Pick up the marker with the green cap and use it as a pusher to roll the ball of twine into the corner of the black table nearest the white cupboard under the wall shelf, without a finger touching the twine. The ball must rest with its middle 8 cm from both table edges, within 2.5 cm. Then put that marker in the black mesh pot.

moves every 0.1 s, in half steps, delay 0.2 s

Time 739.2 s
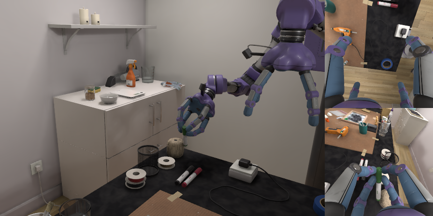C517 R524597505448553433448543574023t500478677i522500677m500521677r477500677 L587555436500600500466500594195t500610679i610500679m500390679r390500679

R418444463478500497500
R413460458478502497500
R411476457476502497500
R419488461478500499500
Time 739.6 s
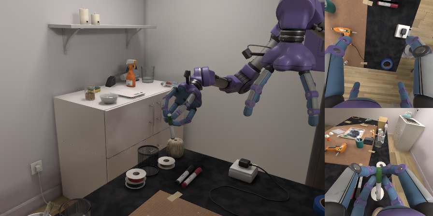C517 R507584497449544426450555567024t500478677i522500677m501521677r477500678 L587555436500600500467500594195t500610679i610500679m500390679r390500679

R431496468482500500500
R452500477488502499500
R471502485492502498500
R487502495
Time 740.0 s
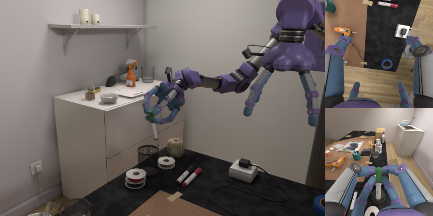C517 R491581489450534420451565558024t500478677i522500677m501521677r477500678 L587555436500600500467500594195t500610679i610500679m500390679r390500679

hold
R500502500
Rt501515492i478492487r521506488
hold
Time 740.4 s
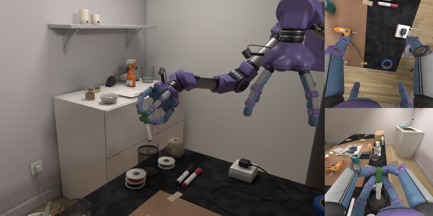C517 R489581488450532420452567557024t500478677i522500677m501521677r477500678 L587555436500600500467500594195t500610679i610500679m500390679r390500679

hold
R502510498
R505524497
R505542495
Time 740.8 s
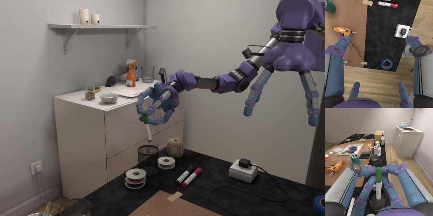C517 R489581488449532420452566557024t500478677i522500677m501521677r477500678 L587555436500600500466500594195t500610679i610500679m500390679r390500679

R505556495
R505564497
R502568498
R502558498
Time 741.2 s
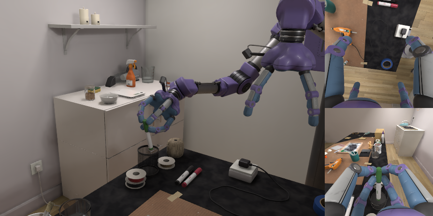C517 R490592487450532420452566557024t500478677i522500677m501521677r477500678 L587555436500600500466500594195t500610679i610500679m500390679r390500679

R500544500t501515491m493479487r521507487
R500530500
R500524500
R500514500
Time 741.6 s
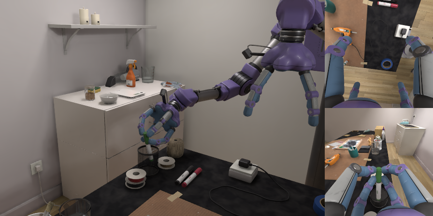C517 R490602487449532420452567557024t500478677i522500677m501521677r478500677 L587555436500600500467500594195t500610679i610500679m500390679r390500679

hold
hold
hold
Rt500508496i489496494m496489494r511504494
Rt500501500i499500500m500499500r501500500
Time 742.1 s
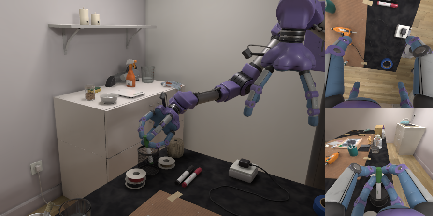C517 R490604487449532420452566557024t500478677i522500677m501521677r478500677 L587555436500600500466500594195t500610679i610500679m500390679r390500679

Rt500498500i502500500m500502500r498500500
Rt500496500i504499500m500504500r496500500
hold
hold
hold
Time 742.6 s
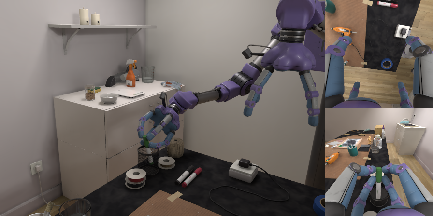C517 R490604487449532420452566557030t500475678i525501678m501524678r475499678 L587555436500600500466500594195t500610679i610500679m500390679r390500679

Ri501500500m499502500
Rt500498501i502500501m499503501r498501501
Ri503500501m499503501
Rt500498501m500503501r498500501
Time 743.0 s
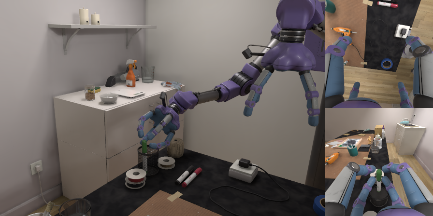C517 R490604487449532420452566557033t500473678i526500678m500526678r473499678 L587555436500600500466500594195t500610679i610500679m500390679r390500679

hold
R502496502t500499500r499500500
R505490505
R509478514
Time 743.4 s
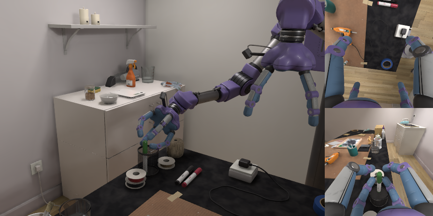C517 R490604487449532420452566557038t500471679i529500679m500529679r471500679 L587555436500600500466500594195t500610679i610500679m500390679r390500679

R515464524
R519452533
R524442538
R526436541
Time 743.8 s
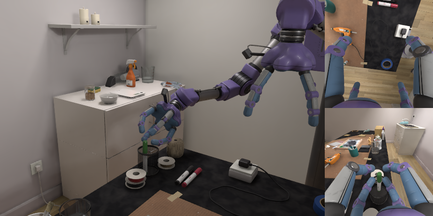C517 R492598490449532420452566557039t500471678i529500679m500529679r471500678 L587555436500600500466500594195t500610679i610500679m500390679r390500679

R527434541
R526438539
R523446534
R518458527
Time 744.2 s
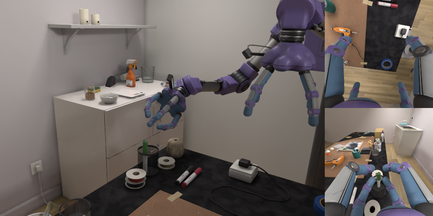C517 R498585499449532420452566558039t500471678i529500679m500529679r471500678 L587555436500600500466500594195t500610679i610500679m500390679r390500679

R512472519
R506486510
R502494502
hold
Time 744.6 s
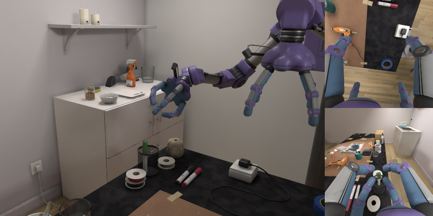C517 R501577504449532420452566557039t500471678i529500679m500529679r471500678 L587555436500600500466500594195t500610679i610500679m500390679r390500679

hold
Rt500487500i513500500m500513500r487500500
Rt500475500i525500500m500524500r475500500
Rt500471500i535500500m500535500r465500500
Rt500471500i531500500m500531500r469500500
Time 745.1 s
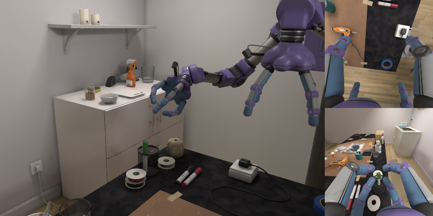C517 R501577504450532420452566557050t500465679i534500678m500534679r466500678 L587555436500600500466500594195t500610679i610500679m500390679r390500679

hold
Rr490500500
hold
hold
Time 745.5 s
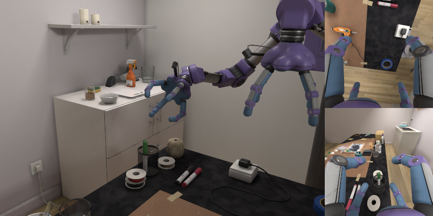C517 R501577504449532420452566557116t500432679i567500679m500567679r433500679 L587555436500600500467500594195t500610679i610500679m500390679r390500679

hold
hold
hold
hold
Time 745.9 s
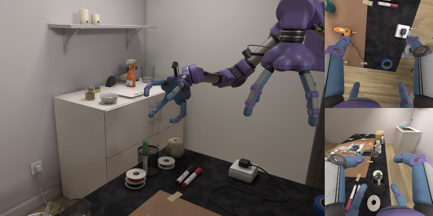C517 R501577504449532420452566557119t500431679i569500679m500569679r430500679 L587555436500600500467500594195t500610679i610500679m500390679r390500679

hold
hold
hold
hold
